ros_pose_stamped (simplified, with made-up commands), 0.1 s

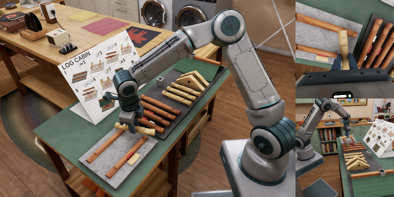R 525 -134 87, -3 -7 -100, -32 -95 7, 23. Camera 456 456 721, 1 -77 -64, -100 3 -6
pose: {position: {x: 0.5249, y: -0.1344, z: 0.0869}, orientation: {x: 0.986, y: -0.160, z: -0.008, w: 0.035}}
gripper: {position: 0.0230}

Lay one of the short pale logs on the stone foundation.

pose: {position: {x: 0.5628, y: -0.0996, z: 0.0818}, orientation: {x: 0.975, y: -0.220, z: -0.006, w: 0.036}}
gripper: {position: 0.0000}
